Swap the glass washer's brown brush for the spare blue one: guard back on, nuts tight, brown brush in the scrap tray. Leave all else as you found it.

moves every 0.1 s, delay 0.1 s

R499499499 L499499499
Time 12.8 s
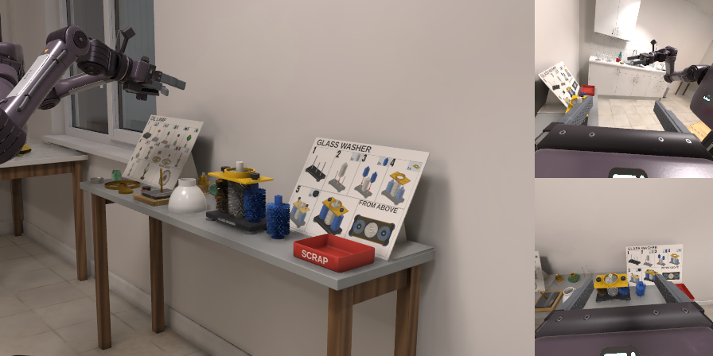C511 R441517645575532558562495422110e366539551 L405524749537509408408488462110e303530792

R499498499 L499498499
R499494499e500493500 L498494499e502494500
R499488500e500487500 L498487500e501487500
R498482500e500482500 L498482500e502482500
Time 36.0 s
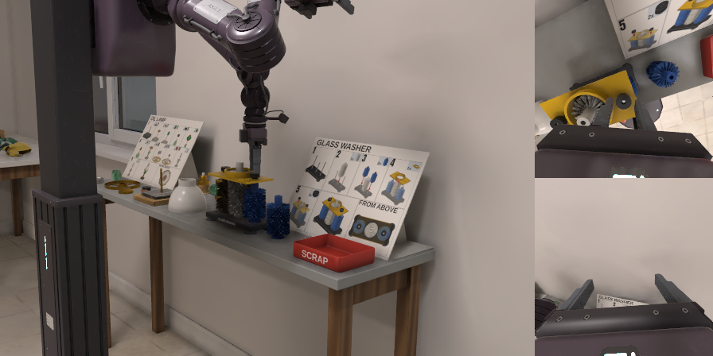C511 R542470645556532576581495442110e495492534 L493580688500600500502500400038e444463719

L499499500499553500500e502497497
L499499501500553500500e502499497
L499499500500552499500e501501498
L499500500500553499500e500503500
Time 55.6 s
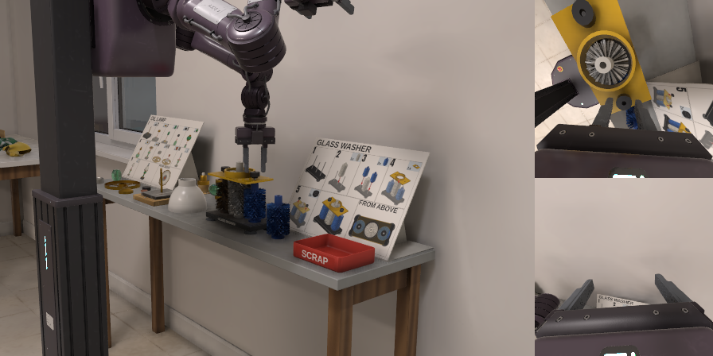C511 R542470645556532576581495442110e495492534 L493580688500600500600500500039e438477725

L499499501500553500500
L499499500500553500500
L498499500499553500500
L498499500499553500500e507483492
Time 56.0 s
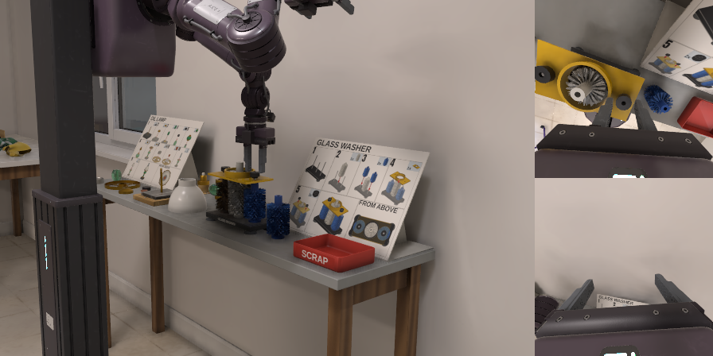C511 R542470645556532576581495442110e495492534 L493580688499600500567500426039e441470722

L499499500500553499500
L499499500500553499500
L498499500500553500500
L498499500500553500500e504492494
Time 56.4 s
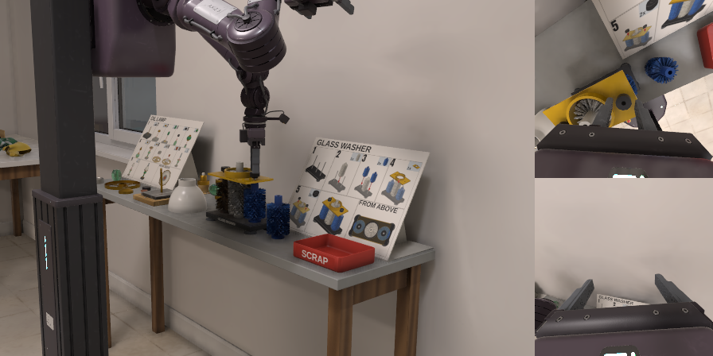C511 R542470645556532576581495442110e496492534 L493580688500600500492500400039e444462718

L499499500500553500500e502499497
L499500501500552500500e501502499
L498500501500553500500e501501499
L498499500500553500500e500502501
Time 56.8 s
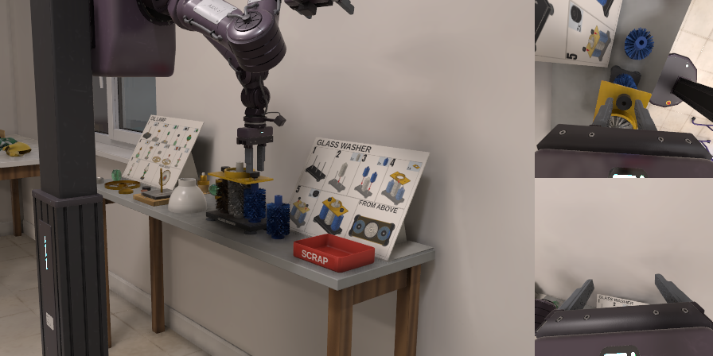C511 R542470645556532576581495442110e495492534 L493580688500600500422500438039e444461718

L499500499500551500500e501503499
L499506500500538500500e502507497
L499511500500523500500e503511498
L499508500500511500500
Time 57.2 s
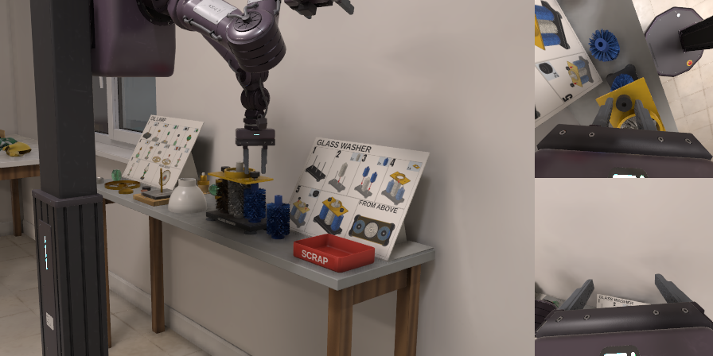C511 R542470645556532576581495442110e496492534 L493583688500600500400500492039e445464718

hold
hold
L498499500500500500480
hold
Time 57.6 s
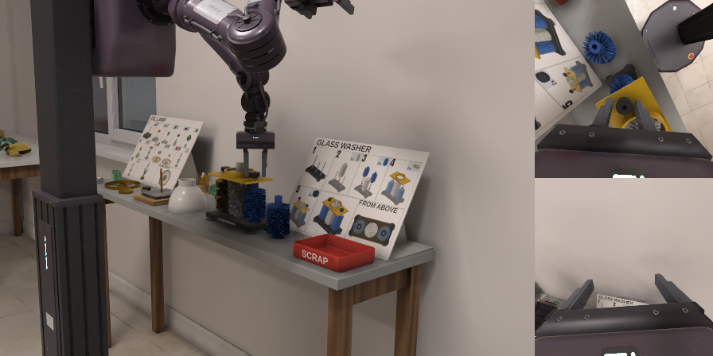C511 R542470645556532576581495442110e496492534 L493584688500600500400500495039e445464717

hold
hold
hold
hold
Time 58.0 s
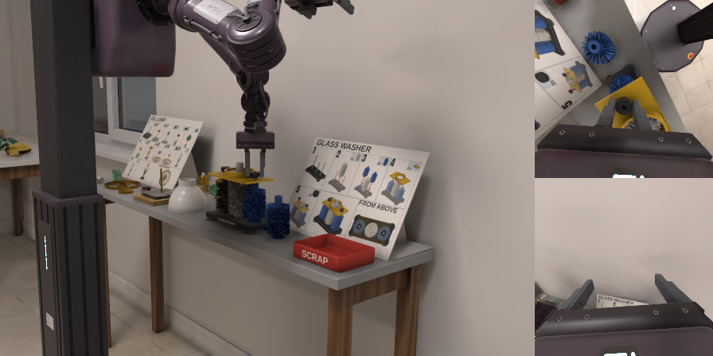C511 R542470645556532576581495442110e496492534 L493584688499600500400499495028e445464717

L499499500500496499500
L499499500500477499500
L499499500500458500500
L499499500500450499500
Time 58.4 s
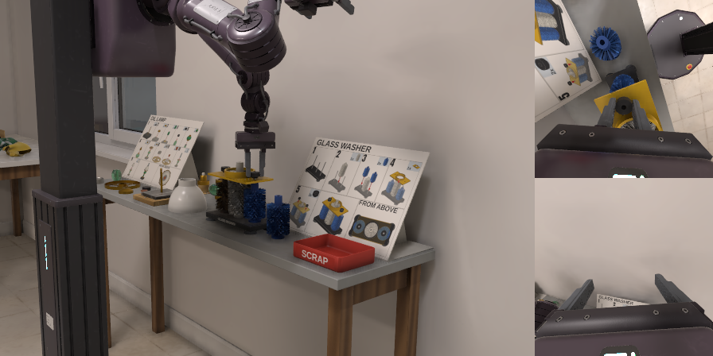C511 R542470645556532576581495442110e496492534 L493584688499600500408499462028e444468719

L499499500500449499500
L498499500500449499500
L498499500500449499500
L498499500500448500500
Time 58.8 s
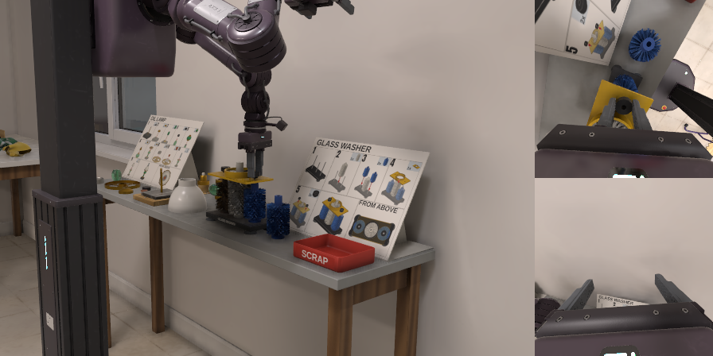C511 R542470645556532576581495442110e495492534 L493584688500600500462500407028e440475723

L498499500500448500500
L498498500500449499500
L498498500500449500500
L498498500500448500500
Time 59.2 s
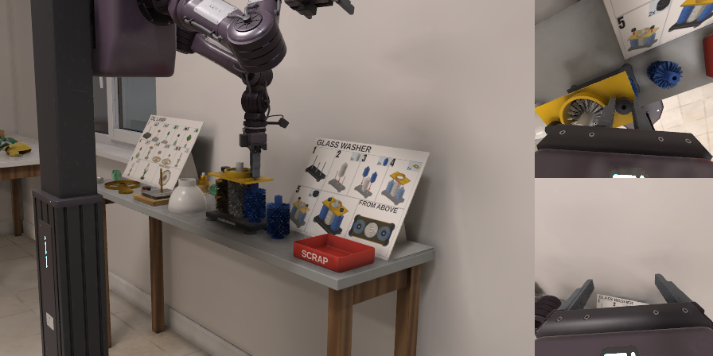C511 R542470645556532576581495442110e495492534 L493583688500600500540500408028e437483725

L498498500500448500500
L498498500500449500500
L498498499500449500500e497510498
L498498499500448500500e501501498
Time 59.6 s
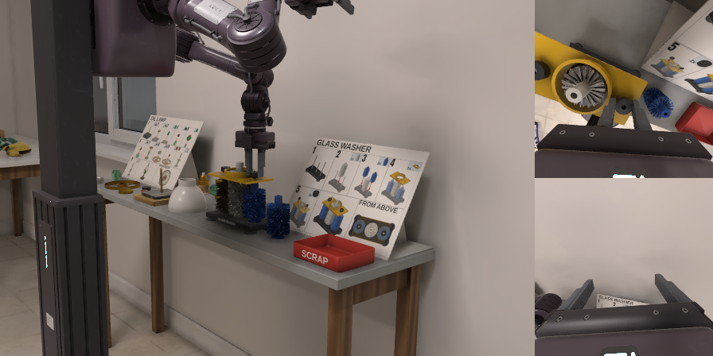C511 R542470645556532576581495442110e495492534 L493583688500600500594500465028e434489725

L498498499500448500500e502500498
L498498499500449500500e502500498
L498498499500448500500e503497498
L498498500500448500500e502500498
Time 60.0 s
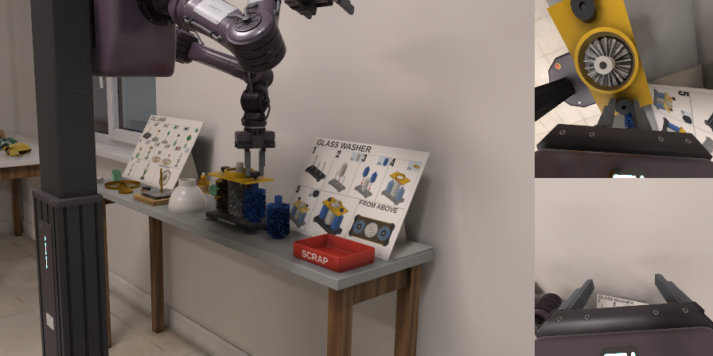C511 R542470645556532576581495442110e495492534 L493583688500600500590500543028e435488725

L498499500500449500500e502500498
L499499500500449500500e502500498
L499499500500452500500e502499498
L498499500499470500500
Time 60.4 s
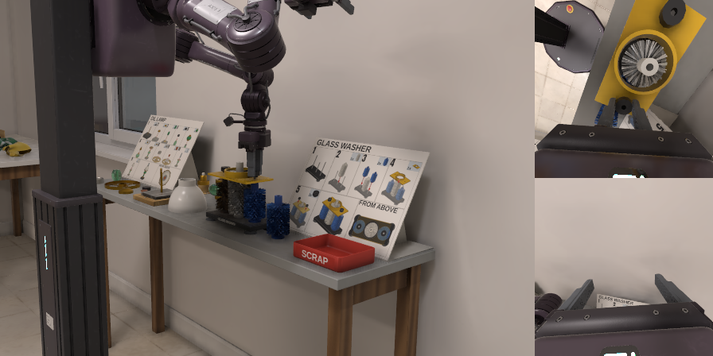C511 R542470645556532576581495442110e495492534 L493583688500600500534500594028e435488725

hold
L498500500500499500500
hold
L499496500
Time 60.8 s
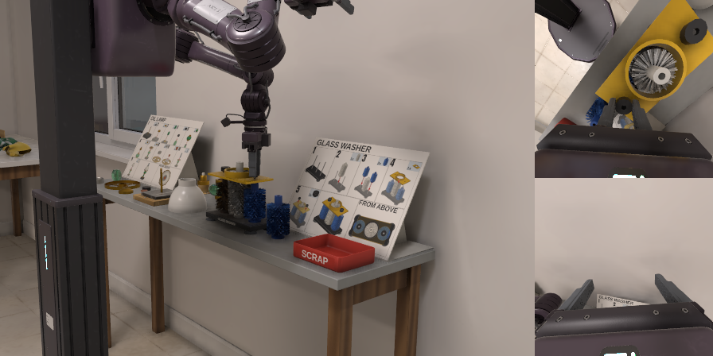C511 R542470645556532576581495442110e495492534 L493583688500600500526500597028e435488725

L499482500e503485503
L497468503e501478508
L490467513500504500500e491481516
L481474526500509500500e481485523
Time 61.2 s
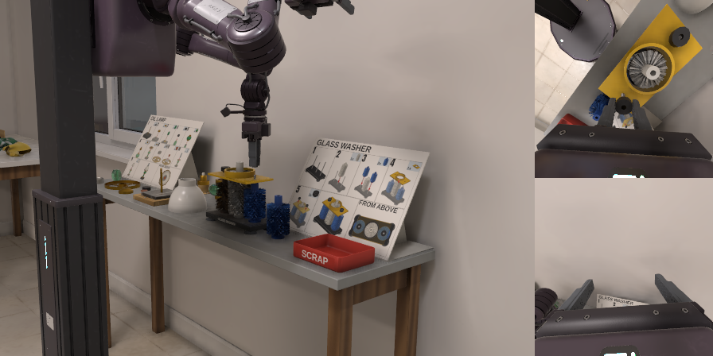C511 R542470645556532576581495442110e495492534 L492572690500600500528500596028e433481729

L474487537500512500500e473486527
L471498544500514500500e469490526
L470502545500515500500
L469502545500515500500
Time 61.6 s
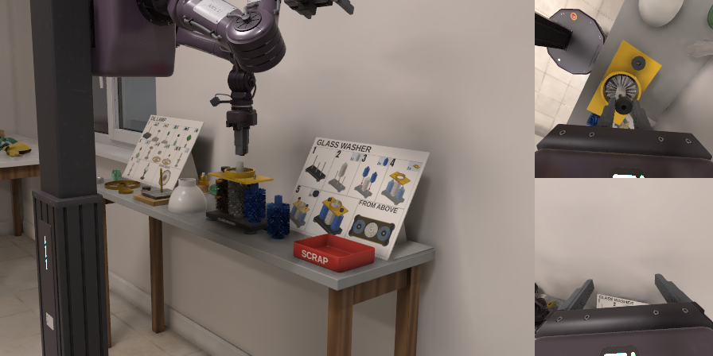C511 R542470645556532576581495442110e495492534 L480569709500600500548500588028e418476742

L469502545500515501500
L469502545500515501500
L470503545500515500500
L471507543500514500500e467492510
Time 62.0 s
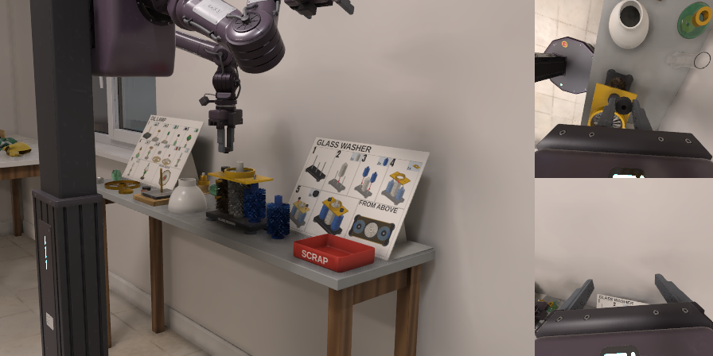C511 R542470645556532576581495442110e495492534 L466571729500600500567500574028e401474749

L476522534500511500500
L484537524501508499500
L491547512
L497552503500501500500
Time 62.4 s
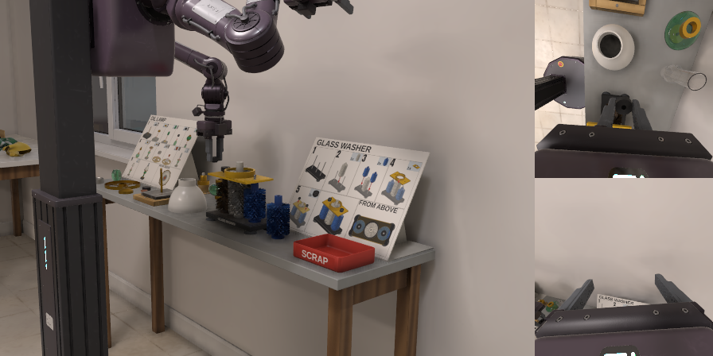C511 R542470645556532576581495442110e495492534 L459586740500600500576500565028e396478749

L500554499
L500553499e517526488
L499552499e518527485
L499549499e517529483
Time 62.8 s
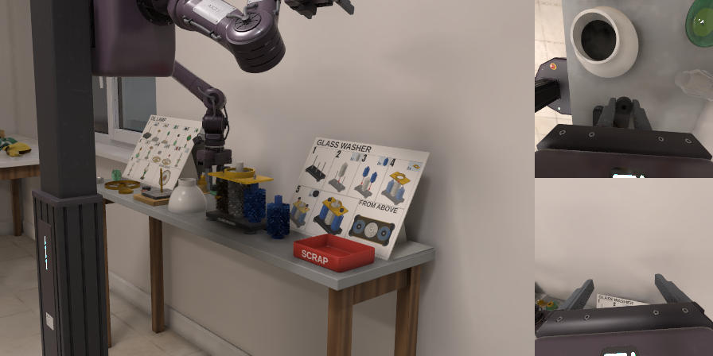C511 R542470645556533576581495442110e495492534 L459610740499600500576501565028e404490744

L499536499e513523485
L500521499e509514490
L500512499
L499507499
